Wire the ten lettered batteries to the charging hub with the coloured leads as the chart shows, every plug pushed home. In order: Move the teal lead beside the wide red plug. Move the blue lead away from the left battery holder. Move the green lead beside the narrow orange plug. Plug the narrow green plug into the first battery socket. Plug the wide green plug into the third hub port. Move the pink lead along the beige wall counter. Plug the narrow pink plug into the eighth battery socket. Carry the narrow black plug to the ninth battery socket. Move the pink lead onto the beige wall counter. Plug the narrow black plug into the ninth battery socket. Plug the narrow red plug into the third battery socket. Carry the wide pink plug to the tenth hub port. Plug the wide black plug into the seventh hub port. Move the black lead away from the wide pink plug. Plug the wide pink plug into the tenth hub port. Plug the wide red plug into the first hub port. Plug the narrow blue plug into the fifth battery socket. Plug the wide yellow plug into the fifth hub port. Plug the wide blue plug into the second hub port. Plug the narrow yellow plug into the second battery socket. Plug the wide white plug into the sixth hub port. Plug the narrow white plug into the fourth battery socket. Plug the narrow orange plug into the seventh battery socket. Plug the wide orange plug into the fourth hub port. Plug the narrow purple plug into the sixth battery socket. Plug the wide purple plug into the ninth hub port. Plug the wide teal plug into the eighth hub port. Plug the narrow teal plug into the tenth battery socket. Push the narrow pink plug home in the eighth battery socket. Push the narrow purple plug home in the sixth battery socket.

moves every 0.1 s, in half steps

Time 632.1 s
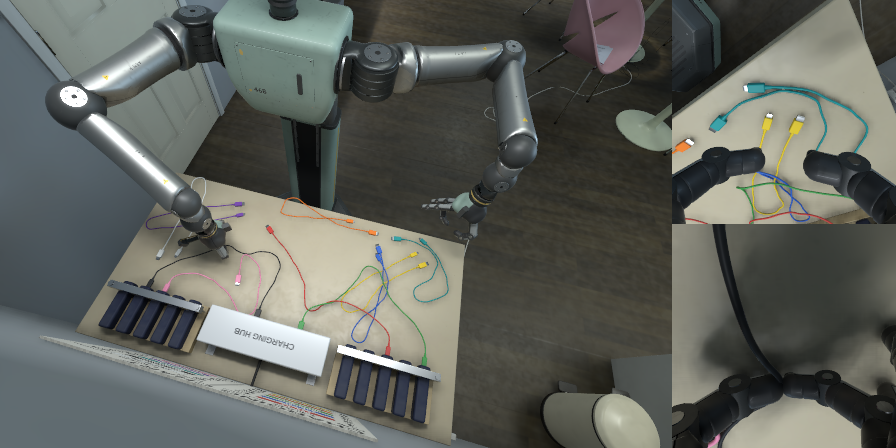C562 R422742355502599510456492590000t500491630i523576646m500506631r477578645e373623383 L600709358480597487558501418024t500522629i523398629m500480630r477398629e619626440

hold
Rt500506496i500502499
Rt500502497i500505498m500496496r500506497
Rt500493499i500511495m500507499r500514492
Rt500488500i500523486m500514500r500519489
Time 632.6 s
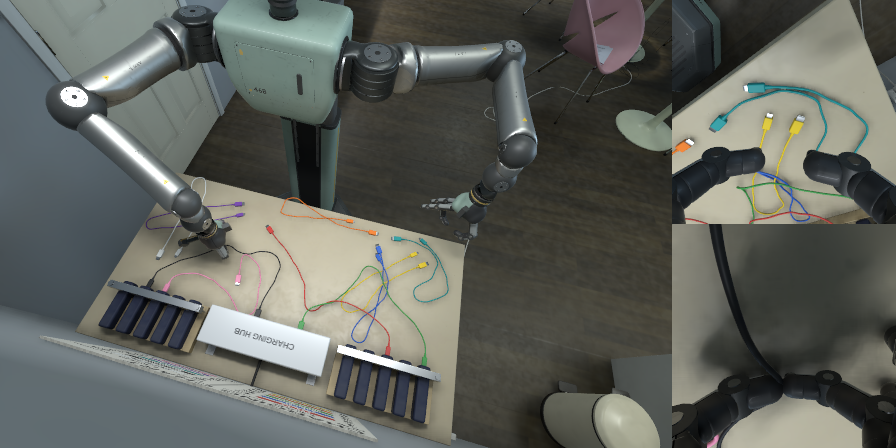C562 R422742356502599510456492590000t500490629i523580644m500507630r477583643e373623383 L600709358480597487558501418024t500522629i523398629m500480630r477398629e619626440

Rt500487500i500517490m500515500r500517489
Ri500515489r500513490
Rt500495500i500509492m500505500
Ri500505495m500501500
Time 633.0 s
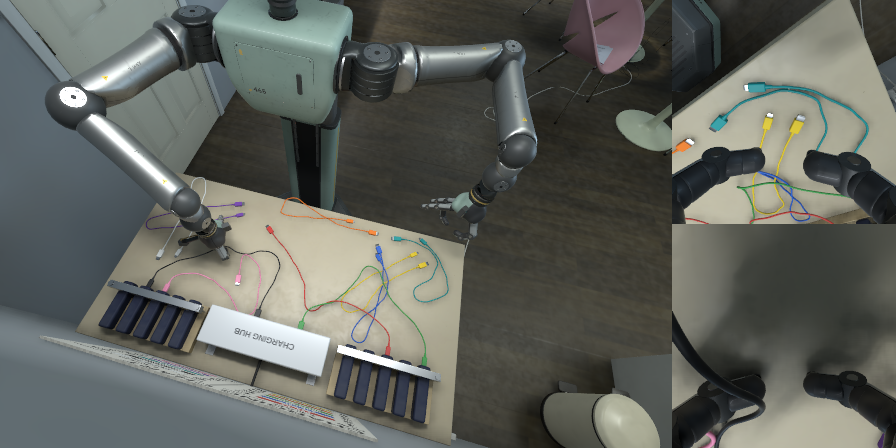C562 R422743356503599509457493590025t500478629i523599633m500521630r477599632e372624383 L600709358480597487558501418024t500522629i523398629m500480630r477398629e619626440

Ri500504496r500504496
Rr500503497
hold
Rt500501500r500502498
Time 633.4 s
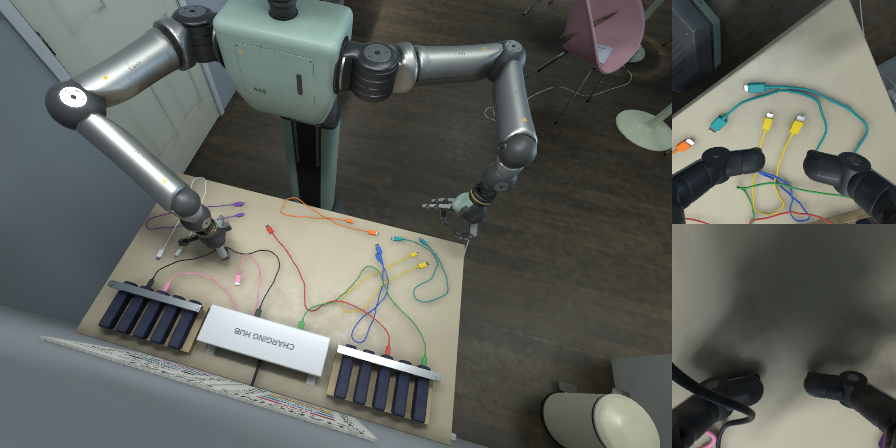C562 R422743356504600509457493590026t500477629i523598633m500521630r477599633e372624383 L600709358480597487558501418024t500522629i523398629m500480630r477398629e619626440

Ri500504496
hold
R498496502r500503498
R498480502
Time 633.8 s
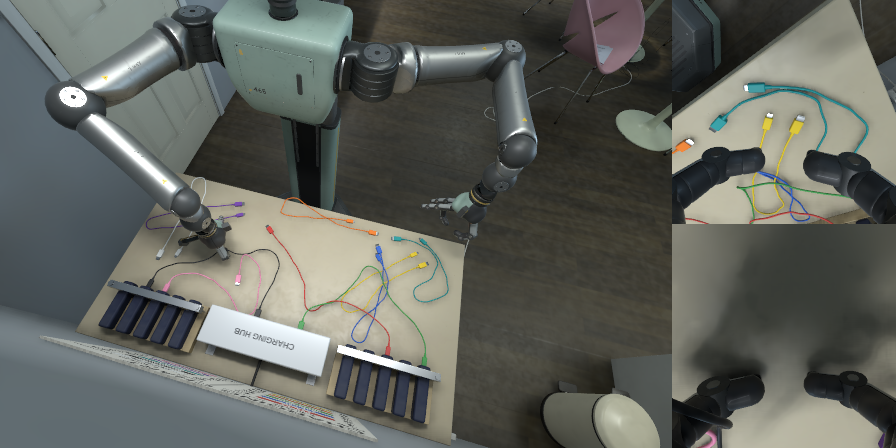C562 R422743356503600509457493590025t500478629i523598633m500521630r477598633e372623383 L600709358480597487558501418024t500522629i523398629m500480630r477398629e619626440

R500462502i500504496r500504496
R500448502r500503497
R499442504
R500448502
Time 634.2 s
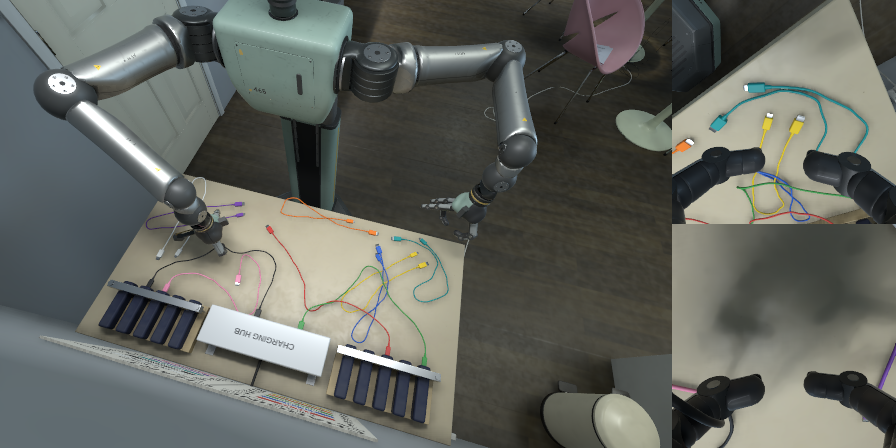C562 R422732356504600509457493590025t500478629i523598633m500521630r477602630e370617385 L600709358480597487558501418024t500522629i523398629m500480630r477398629e619626440

R498462502i500504496r500501499
R498480502
R500492502
hold
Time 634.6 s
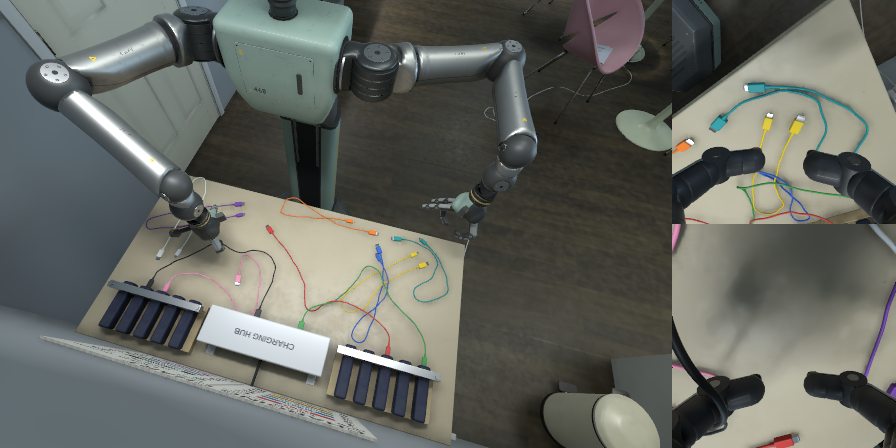C562 R422727356503600509457493590025t500478629i523597634m500521630r477602629e370614386 L600709358480597487558501418024t500522629i523398629m500480630r477398629e619626440

hold
Ri500504496
R498500502
hold
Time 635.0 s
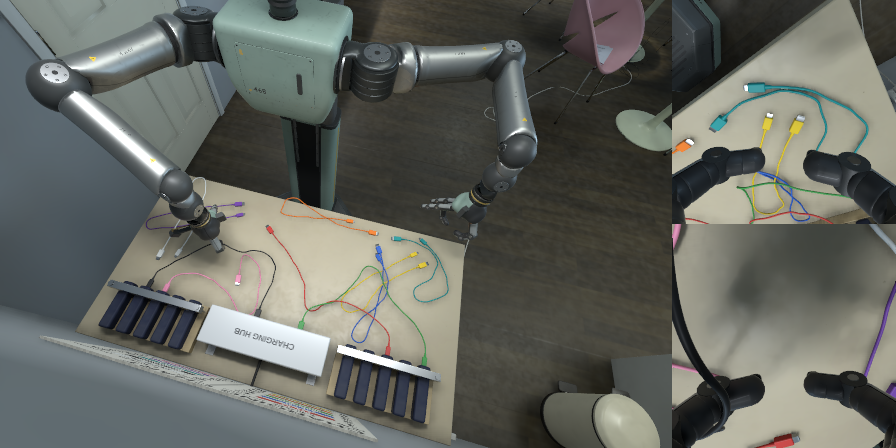C562 R422727356503600509457493590025t500478629i523597634m500521630r477602629e370614386 L600709358480597487558501418024t500522629i523398629m500480630r477398629e619626440

Rt500499500
R497500504t500496500m500504500
R497502508t500492500i500504497m500507500
R496506510t500489500m500511500
R497508508t500488504m500512504
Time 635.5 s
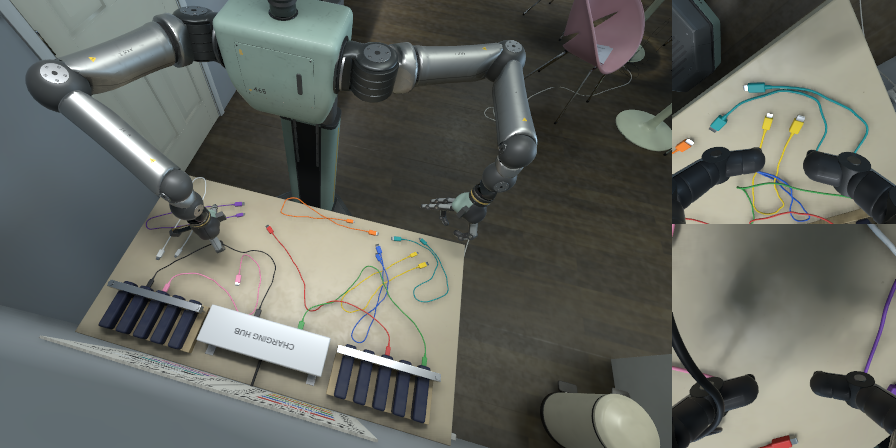C562 R422728357503600509457493590036t500472629i523598633m500526631r477602629e369614387 L600709358480597487558501418024t500522629i523398629m500480630r477398629e619626440

R495512507t500487509i500504496m500512509
R495514507t500489512m500508511
R496516510t500489513i500504497m500508511
R496518510t500489509m500511508
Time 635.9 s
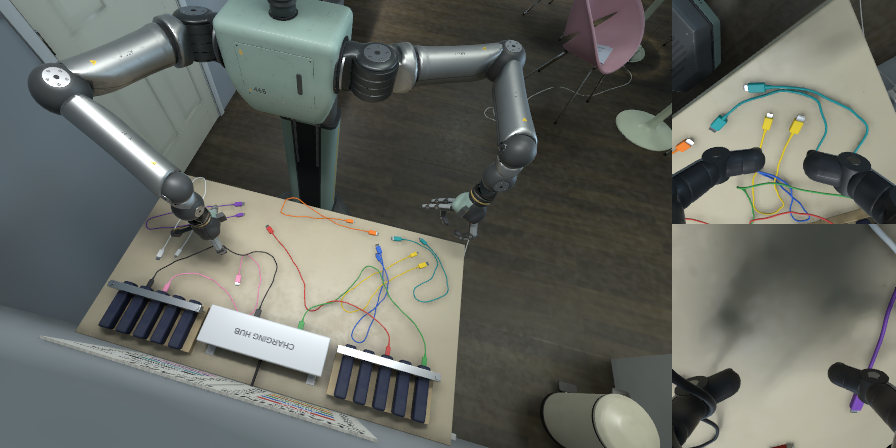C562 R421731358503599509457493590064t500458640i523599632m500539642r477603629e369617387 L600709358480597487558501418024t500522629i523398629m500480630r477398629e619626440

R495516507
R495514507
R496514510
R496512510
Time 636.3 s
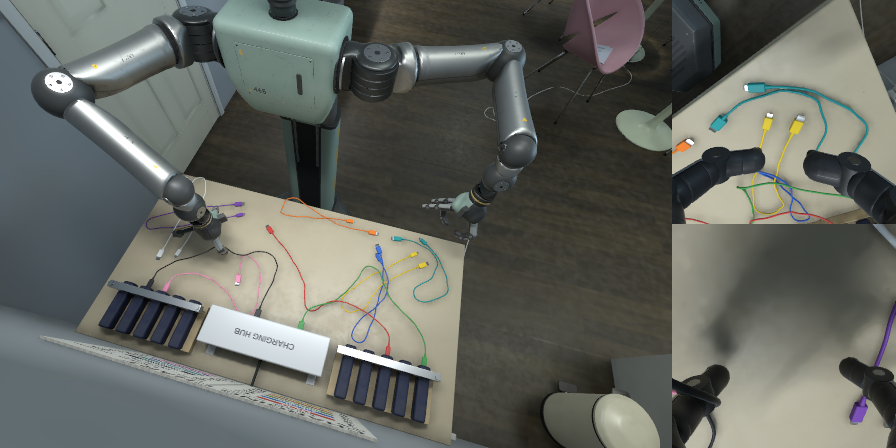C562 R421735359503599509457493590081t500450646i523603629m500548646r477603629e368619387 L600709358480597487558501418024t500522629i523398629m500480630r477398629e619626440

R495506507t500500499
R495504507
R497502508
R496500510
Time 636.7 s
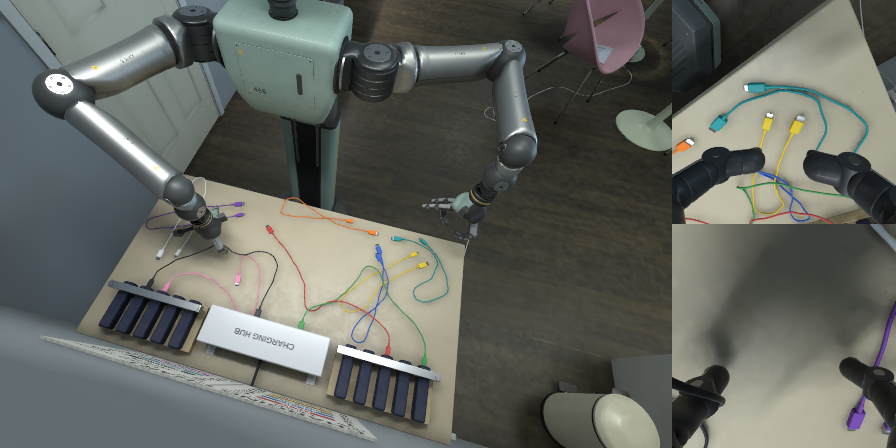C562 R420737361503600509457493590081t500450645i523603629m500548646r477603629e367620387 L600709358480597487558501418024t500522629i523398629m500480630r477398629e619626440

R496498510
R495498507
R495498507
R497498508
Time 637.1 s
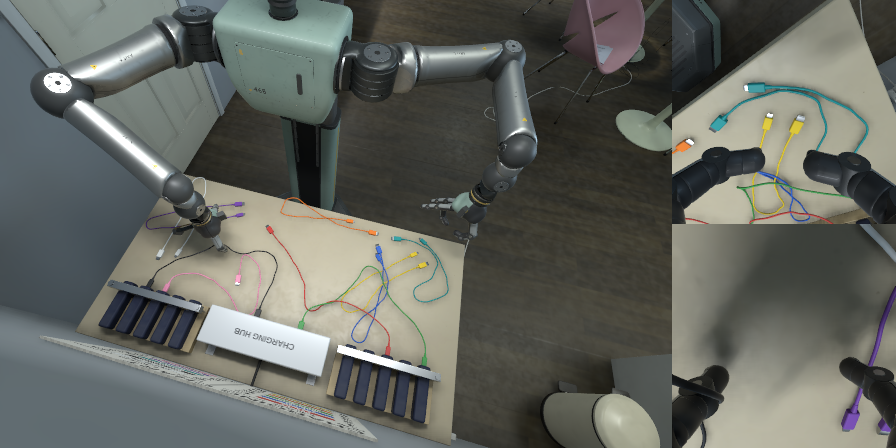C562 R419736362504600509457493590081t500450645i523603629m500548646r477603629e366620388 L600709358480597487558501418024t500522629i523398629m500480630r477398629e619626440

R497498508
hold
hold
R500498500
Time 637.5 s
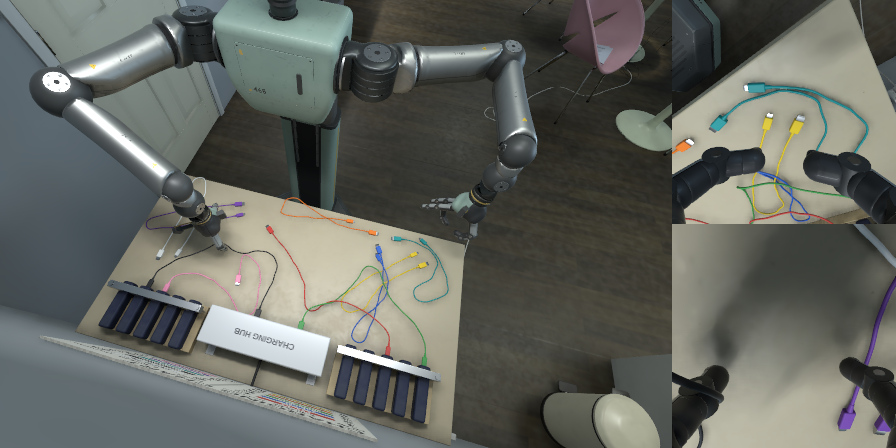C562 R419736363503600509457493590081t500450645i523603629m500548646r477603629e366620388 L600709358480597487558501418024t500522629i523398629m500480630r477398629e619626440

R503490496
R503480492498500500500
R505468491485502494500
R505460491472502486500
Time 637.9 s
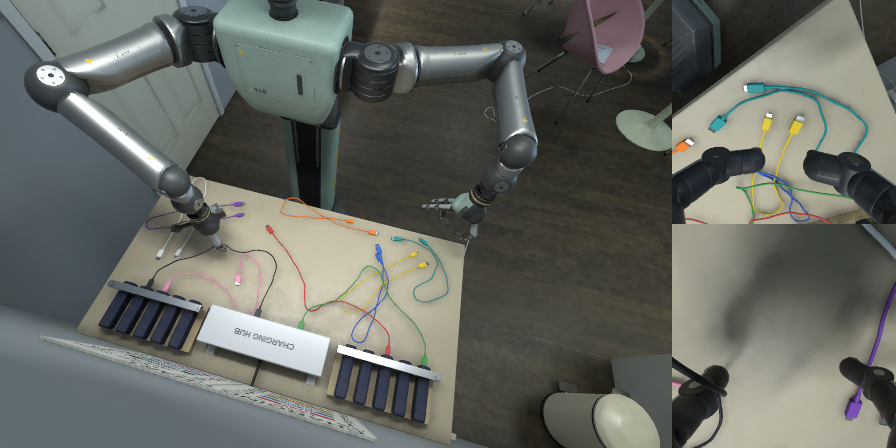C562 R420731360507600502457501590081t500450645i523603629m500548646r477603629e364617390 L600710358480597487558501418024t500522629i523398629m500480630r477398629e619626440

R503456492464502482500
R503456494464504482500
R503458494478502488500e463486543
R503464492493500495500e489480517
